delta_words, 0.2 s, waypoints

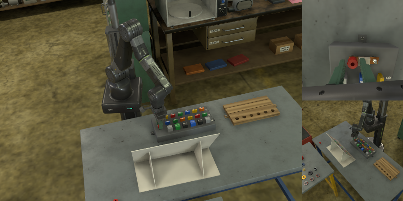R -77 1322 1354, -1 100 -1, -34 0 94, 30. Base. Camera 1406, -6 64 76, 100 9 0

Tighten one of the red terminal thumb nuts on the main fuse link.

R right 0 ccw 27 B500500500
